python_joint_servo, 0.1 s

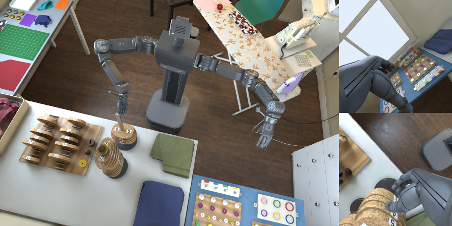R joints 109 60 -124 118 -114 55 57, 539 -249 204, 89 14 -44, -43 -11 -90, 31, tips 12 18 105, 17 61 106, 3 61 105, -11 62 102, -23 63 92. L joints 143 78 -120 59 102 -68 -19, 503 629 450, 21 1 -98, -98 -5 -21, 81, tips 13 10 103, 18 -89 104, 3 -90 105, -11 -90 102, -24 -88 86. Torso joints 762. Base. Camera 1051 168 1569, -42 -6 -90, -30 95 8
right.servo_j([1.906, 1.040, -2.158, 2.064, -1.996, 0.964, 0.993])
right.gripper.move(0.031)
right.move_thumb(0.012, 0.018, 0.105)
right.move_index(0.017, 0.061, 0.106)
right.move_middle(0.003, 0.061, 0.105)
right.move_ring(-0.011, 0.062, 0.102)
right.move_little(-0.023, 0.063, 0.092)
left.servo_j([2.500, 1.364, -2.086, 1.038, 1.788, -1.183, -0.334])
left.gripper.move(0.081)
left.move_thumb(0.013, 0.010, 0.103)
left.move_index(0.018, -0.089, 0.104)
left.move_middle(0.003, -0.090, 0.105)
left.move_ring(-0.011, -0.090, 0.102)
left.move_little(-0.024, -0.088, 0.086)
torso.move(0.762)
base.move(0.000, 0.000, 0.000)

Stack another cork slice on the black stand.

right.servo_j([1.905, 1.040, -2.158, 2.062, -1.995, 0.963, 0.991])
left.servo_j([2.500, 1.364, -2.087, 1.039, 1.787, -1.183, -0.333])
base.move(0.001, -0.054, 0.042)
